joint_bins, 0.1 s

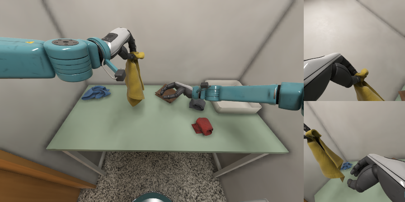R joints 94 48 -118 89 30 27 128, 541 -102 995, -22 93 -31, 97 23 0, 18, tips 16 33 122, 21 63 124, 4 68 124. L joints 120 38 -104 122 19 -53 96, 556 27 1199, 63 -32 -71, -63 32 -70, 2, tips 15 -39 124, 16 -57 125, 4 -55 125. Torso joints 309. Base. Head -5 46. Camera 148 -7 1365, 69 -6 -72, -9 -100 0

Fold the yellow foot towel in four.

127 118 129 120 128 130 131 84 128 128 128 128 128 128 128 128 128 128 128 128 128 128 128 128 0 128 128 128 128 128 128 128 128 128 128 128 128 128 128 128
